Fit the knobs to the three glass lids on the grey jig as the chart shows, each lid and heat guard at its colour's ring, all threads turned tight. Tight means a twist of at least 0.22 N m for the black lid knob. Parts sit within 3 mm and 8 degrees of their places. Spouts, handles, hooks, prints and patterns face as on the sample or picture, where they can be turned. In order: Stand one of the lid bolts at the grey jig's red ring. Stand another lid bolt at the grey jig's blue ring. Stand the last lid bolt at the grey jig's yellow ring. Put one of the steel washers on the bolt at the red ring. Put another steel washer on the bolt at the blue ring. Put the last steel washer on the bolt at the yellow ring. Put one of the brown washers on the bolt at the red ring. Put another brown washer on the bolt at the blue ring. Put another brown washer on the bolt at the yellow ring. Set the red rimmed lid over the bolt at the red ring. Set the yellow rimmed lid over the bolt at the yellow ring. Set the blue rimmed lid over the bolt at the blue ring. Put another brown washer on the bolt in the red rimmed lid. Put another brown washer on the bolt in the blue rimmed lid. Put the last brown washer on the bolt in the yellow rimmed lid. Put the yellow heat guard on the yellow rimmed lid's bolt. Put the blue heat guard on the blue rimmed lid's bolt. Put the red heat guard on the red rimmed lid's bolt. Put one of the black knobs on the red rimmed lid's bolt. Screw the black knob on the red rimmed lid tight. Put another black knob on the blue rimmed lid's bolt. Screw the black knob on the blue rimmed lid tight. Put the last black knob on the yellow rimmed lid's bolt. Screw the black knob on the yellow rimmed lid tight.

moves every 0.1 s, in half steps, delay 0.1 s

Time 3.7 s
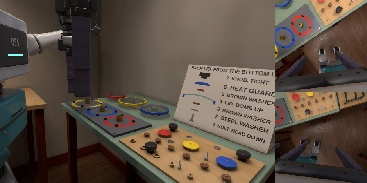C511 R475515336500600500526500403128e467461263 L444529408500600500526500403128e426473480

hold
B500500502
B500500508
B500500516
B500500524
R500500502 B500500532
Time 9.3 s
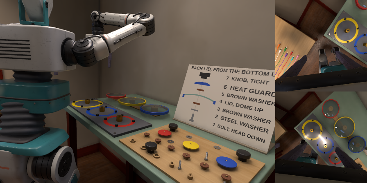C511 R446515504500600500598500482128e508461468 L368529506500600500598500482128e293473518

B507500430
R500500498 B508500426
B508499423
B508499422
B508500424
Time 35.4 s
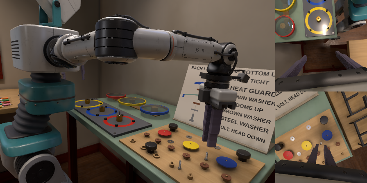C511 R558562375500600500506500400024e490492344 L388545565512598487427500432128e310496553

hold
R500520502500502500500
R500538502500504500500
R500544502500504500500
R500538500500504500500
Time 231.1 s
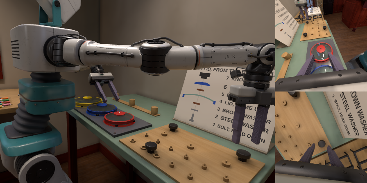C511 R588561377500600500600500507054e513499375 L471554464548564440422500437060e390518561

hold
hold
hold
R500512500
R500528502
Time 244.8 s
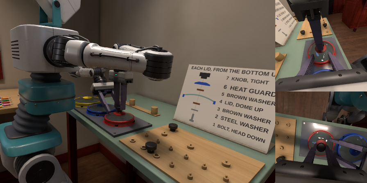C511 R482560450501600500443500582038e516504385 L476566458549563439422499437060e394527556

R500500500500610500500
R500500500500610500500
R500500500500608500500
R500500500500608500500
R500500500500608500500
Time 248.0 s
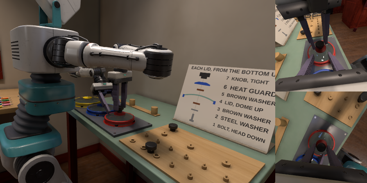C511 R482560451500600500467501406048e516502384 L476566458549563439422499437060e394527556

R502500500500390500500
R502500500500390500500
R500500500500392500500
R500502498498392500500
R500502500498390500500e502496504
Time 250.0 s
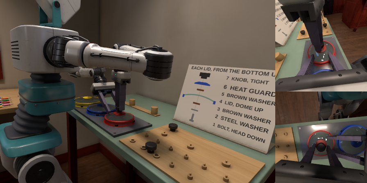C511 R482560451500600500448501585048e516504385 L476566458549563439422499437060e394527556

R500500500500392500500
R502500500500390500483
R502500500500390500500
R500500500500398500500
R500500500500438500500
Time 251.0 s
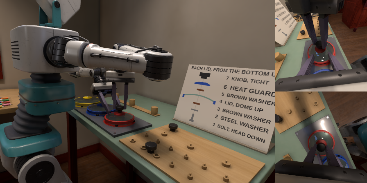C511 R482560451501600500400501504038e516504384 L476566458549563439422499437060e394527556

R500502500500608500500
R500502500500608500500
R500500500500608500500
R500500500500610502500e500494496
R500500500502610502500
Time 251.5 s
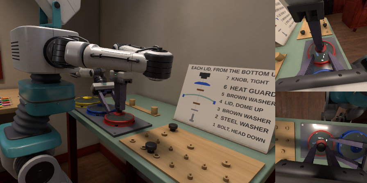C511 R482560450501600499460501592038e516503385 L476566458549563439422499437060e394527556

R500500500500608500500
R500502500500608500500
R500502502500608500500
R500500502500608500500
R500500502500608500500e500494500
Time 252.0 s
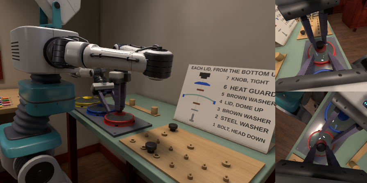C511 R482560450500600499550501587038e516503385 L476566458549563440422499437060e394527556

R500500502502610500500
R500502502502610500500
R500502502500608500500
R500502502500608500500
R500502502502608500500
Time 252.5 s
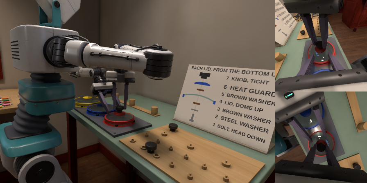C511 R482560450500600499600500503038e516503385 L476566458549563440422500437060e394527556

R500500502502608500500e501494492
R502500502500610500500
R502500502500610500500
R502502502502608500500
R502502500502608500500
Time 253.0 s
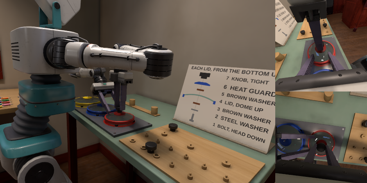C511 R482560451500600500554500416038e516502384 L476566458549563439422499437060e394527556

R502502500500608500500
R502500500500608500500e498494502
R502500500500610500500
R500502500500602500510
R500500500500568500500
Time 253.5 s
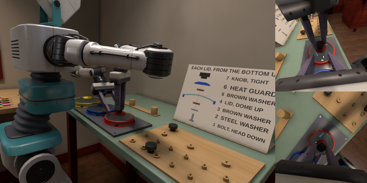C511 R482560451500600500456500410038e516502384 L476566458549563440422500437060e394526556

R500500500500530500500
hold
hold
hold
hold
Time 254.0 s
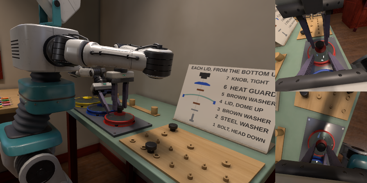C511 R482560451500600500430500428048e516502384 L476566458549563439422499437060e394526556

R502502500500454500500
R502502500500408500500
R500500500500392500500
R500500500500392500500
R500500500500390500500
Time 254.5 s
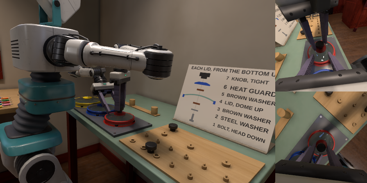C511 R482560451500600500487500401048e516503384 L476566458549563439422499437060e394526556

R500500500500390500500e500498500
R500500500500392500500
R502500500500392500500
R502502500500390500500
R500502500500390500500
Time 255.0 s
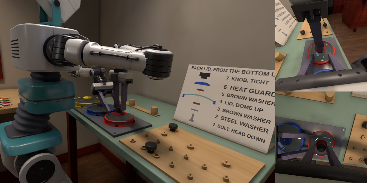C511 R482560451500600500579500438048e516503384 L476566458549563439422499437060e394526556

R500500500500392500500e500494504
R502500500500392500500
R502500500500390500500
R500500498500390500500
R500500500500392500500
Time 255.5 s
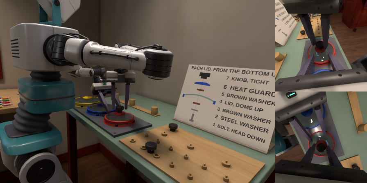C511 R482560451499600500593501536048e516503384 L476566458549563439422499437060e394526556

R500500500500392500500
R502500500500390500500
R502502500500390500500e502496498
R502502500500392500500
R500500500500392500500
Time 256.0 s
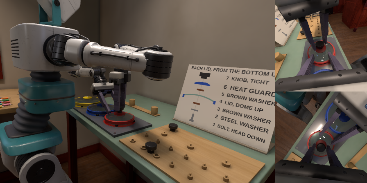C511 R482560451500600499527501596048e516503385 L476566458549563439422499437060e394526556

R500498500500390500500
R500500498500390500500
R500502500500392500500
R502502500500392500500e500496494
R502500500500390500500
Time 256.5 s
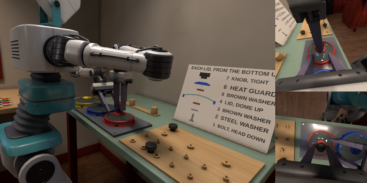C511 R482560450500600499431501573048e516504385 L476566458549563439422499437060e394527556

R500500500500390500483
R500500500500392500500
R502500500500400500500
R500500500500436502500
R500500500500484502500
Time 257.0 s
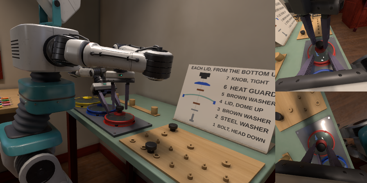C511 R482560451501600500402501481048e516504385 L476566458549563439422499437060e394526556

R500500500500542500500
R500500500500588500500
R500500500500606500500e502494498
R500500500500608500490
R500500500500608500500
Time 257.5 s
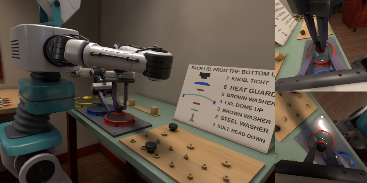C511 R482560450501600500403501524038e516504385 L476566458549563439422499437060e394527556

R500500500500608500500
R500500500500608500500
R500500500502608500500
R500500500502610500500e498494496
R500500502500610500500
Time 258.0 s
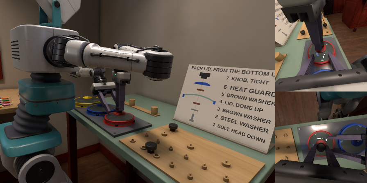C511 R482560450500600500480500598038e516503384 L476566458549563439422499437060e394527556

R500500502500608500500
R500500502500608500500
R500500500502608500500
R500500500502608500500
R500500500500610500500e500494496
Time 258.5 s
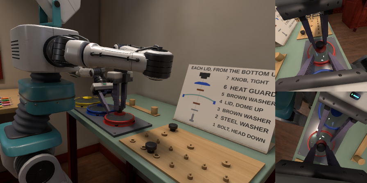C511 R482560450500600500573500568038e516504384 L476566458549563439422499437060e394527556

R500500502500610500500
R500500502500608500500
R500500502500608500500
R500500500500608502500
R502500500502608500500
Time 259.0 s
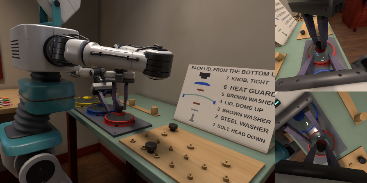C511 R482560450500600499598500482038e516503385 L476566458549563439422499437060e394526556

R500500500502608500500
R500500500500610500500e500496500
R500500502500610500500
R500500500500608500500
R502500500500608502500
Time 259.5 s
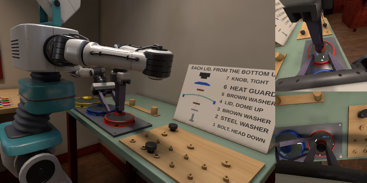C511 R482560451500600500536500407038e516503384 L476566458549563439422499437060e394526556

R502500500500608502500e500494494
R500500500500608500500
R500500500500602498510
R500500500500568500500
R500500500500530500500
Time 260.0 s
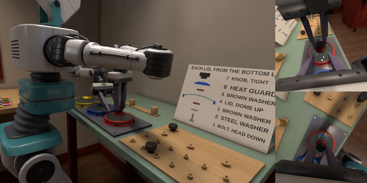C511 R482560451501600500436500423039e516503384 L476566458549563439422499437060e394526556

hold
hold
hold
hold
R502500500500454500500
R502500500500408502500
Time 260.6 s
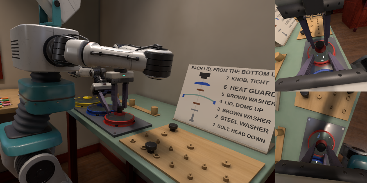C511 R482560451501600500434500425048e516503384 L476566458549563439422499437060e394526556

R500502500500392502500
R500502500500392500500e500496498
R500500500500392500500
R500500500500390500500
R500500500500390500500
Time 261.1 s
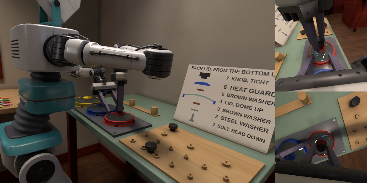C511 R482560451500600500528500404048e516503384 L476566458549563440422500437060e394526556

R502500500500390500500
R502500500500392500500
R500500500500392500500
R500500500500390500500e500496504
R500502500500390500500
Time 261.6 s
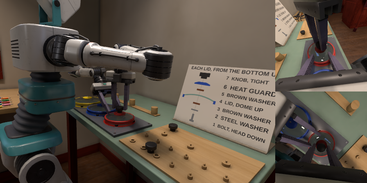C511 R482560451499600500597501475048e516504384 L476566458549563439422499437060e394526556

R502502500500392500500
R502500500500392500500
R500500500500390500500
R500500500500390500500
R502500500500392500500e502494498
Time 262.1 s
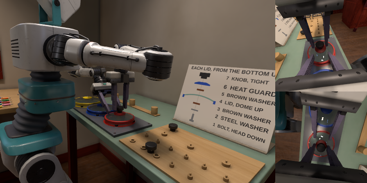C511 R482560451499600500571501571048e516504384 L476566458549563439422499437060e394526556

R502500500500392500500
R500500498500390500500
R500500500500390500500
R500502500500392500500
R502502500500392500500
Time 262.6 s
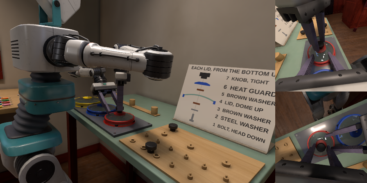C511 R482560451500600499466501594048e516504385 L476566458549563439422499437060e394527556

R502500500500390500500e500496498
R500500500500390500500
R500500500500392500500
R502500500500392500483
R502500500500390500500
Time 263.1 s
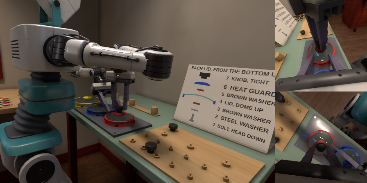C511 R482560451501600500404501529048e516504385 L476566458549563439422499437060e394526556

R500500500500398502500
R500500500500436502500
R500502500500484500500
R500502500500540500500e500494500
R500502500500582500500
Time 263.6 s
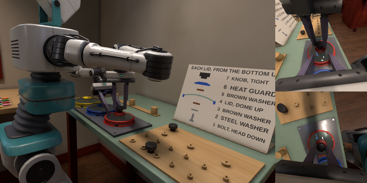C511 R482560451501600500403501476038e516504384 L476566458549563440422499437060e394526556

R500502500500600500500
R500502500500602500490
R500502500500602500500
R500502500500602500500
R500502500500602500500e502494496
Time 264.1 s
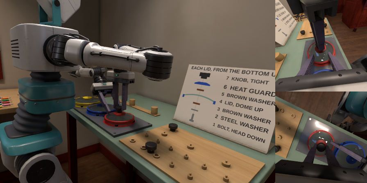C511 R482560451501600499429501571038e516504385 L476566458549563439422499437060e394526556

R500502500500604500500
R500502500500604500500
R500502500500602500500
R500502500500602500500
R500502500500602500500
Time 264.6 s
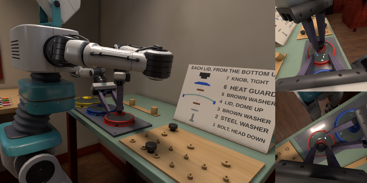C511 R482560450500600499509501600038e516503385 L476566458549563439422499437060e394527556

R500502500500602500500
R500502500502602500500
R500502500502602500500e498494494
R500502502500602500500
R500502502500604502500
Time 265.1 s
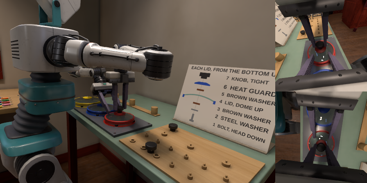C511 R482560450500600500587500549038e516503384 L476566458549563440422500437060e394527556

R500502502500604502500
R500502502500602500500
R500502502500602500500
R500502502502602500500e498492498
R500502502502602500500
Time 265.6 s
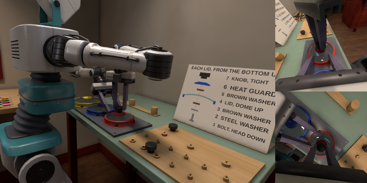C511 R482560450500600500585500448038e516503384 L476566458549563440422499437060e394526556

R502502502502602500500
R502502502500604500500
R502502502500604500500
R502502502502600500500
R502502502502576500500
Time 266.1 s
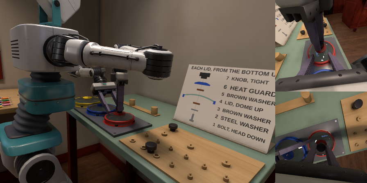C511 R482560450500600500507500400038e516503384 L476566458549563440422500437060e394526556

R502502500500550500500
R502502502500526500500
hold
hold
R502502502502510500500
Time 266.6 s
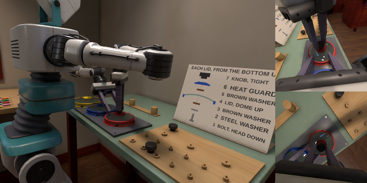C511 R482560450500600500486500401038e516503384 L476566458549563440422500437059e394526556

R502502500502516500500
R502502500500522500500
R500502502500528500500
R502502502500532500500
R502502502502532500500
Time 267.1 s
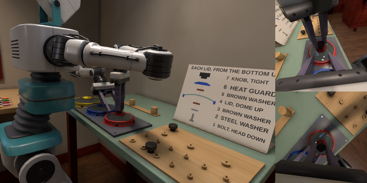C511 R482560450500600500469500405038e516503384 L476566459549563440422500437059e394526556

R502502500502526500500
R502502500502520500510 L496510496
R502502500500516500500 L496502496
R502502500500512500500e500496502 L496492494
L500482498
